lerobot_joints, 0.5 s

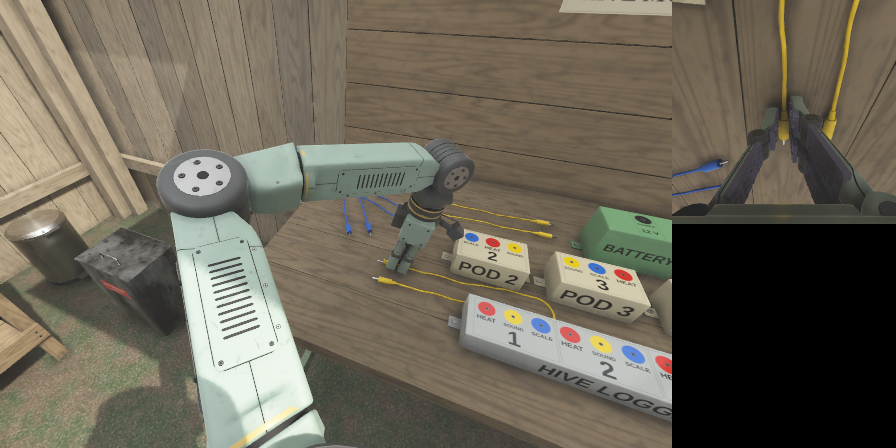R joints -33 108 91 106 78 92 35, 684 -139 21, 5 16 -99, -95 32 0, 11. Torso joints 611. Base. Head 0 40. Camera 241 0 501, 77 0 -64, 0 -100 0
{"j1.pos": -32.5, "j2.pos": 108.2, "j3.pos": 91.2, "j4.pos": 106.5, "j5.pos": 78.4, "j6.pos": 92.0, "j7.pos": 35.4, "grip.pos": 9, "t1.pos": 611.4, "forward.pos": 0.0, "left.pos": 0.0, "turn_left.pos": 0.0, "pan.pos": 0.0, "tilt.pos": 40.1}

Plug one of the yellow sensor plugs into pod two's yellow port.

{"j1.pos": -32.8, "j2.pos": 113.4, "j3.pos": 85.0, "j4.pos": 101.8, "j5.pos": 72.5, "j6.pos": 97.5, "j7.pos": 38.3, "grip.pos": 0, "t1.pos": 611.4, "forward.pos": 0.0, "left.pos": 0.0, "turn_left.pos": 0.0, "pan.pos": 0.0, "tilt.pos": 40.1}
